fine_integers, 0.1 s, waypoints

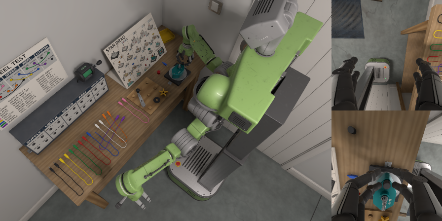R 467 -276 83, 0 0 -100, -99 -17 0, 23, tips 18 -19 146, 18 19 146, -18 20 146, -18 -20 146. L 151 566 190, 1 -1 -100, 100 0 1, 126, tips 18 74 147, 18 -74 147, -18 -74 147, -18 74 147. Base. Camera -26 639 1309, 26 -39 -88, -79 -62 4
46670,-27610,8302,-23992,20241,-29,2254,1817,-1942,14634,1842,1912,14634,-1842,1962,14634,-1842,-1972,14632,15073,56649,19010,22130,22166,24,12610,1842,7401,14657,1842,-7408,14653,-1842,-7408,14653,-1842,7408,14653,0,0,0

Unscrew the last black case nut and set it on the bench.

45537,-27380,8323,-15181,27517,-84,2183,1817,-1796,14634,1842,1774,14637,-1842,1817,14631,-1842,-1827,14629,15084,56720,18967,22305,22119,-36,12610,1842,7401,14657,1842,-7408,14653,-1842,-7408,14653,-1842,7409,14653,51,-31,2
